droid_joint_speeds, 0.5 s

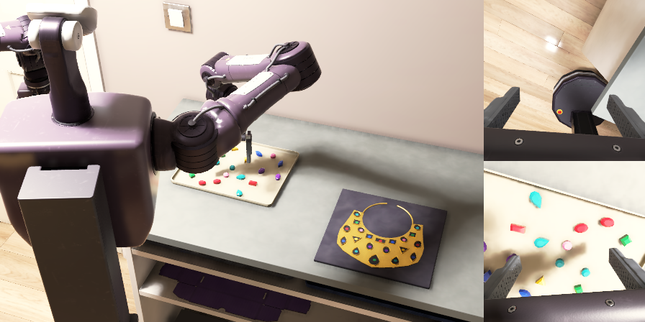R joints 105 48 -125 101 -65 5 142, 475 -267 73, 0 -1 -100, 3 100 -1, 110. L joints 123 39 -124 106 -72 21 153, 477 195 201, 0 0 -100, 0 -100 0, 110. Torso joints 784. Base. Camera -1090 -348 1320, 78 2 -63, 0 -100 -3

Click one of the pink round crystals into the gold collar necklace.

[-0.25, -0.06, 0.07, -0.14, 0.09, -0.10, -0.08, 0.73, 0.00, 0.00, 0.00, 0.01, 0.00, 0.00, 0.00, 0.00, -0.002, 0.000, 0.000, 0.000]
